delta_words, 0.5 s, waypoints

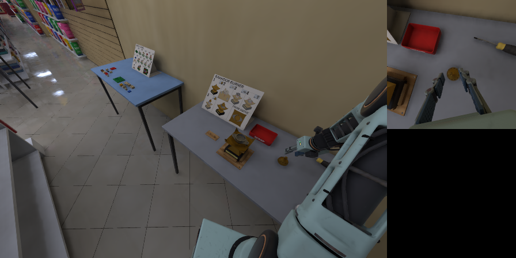R 551 631 430, 10 92 38, 97 0 -26, 44. Base. Camera 750, 0 72 70, 100 0 0

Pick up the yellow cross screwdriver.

R away 1 B517492500
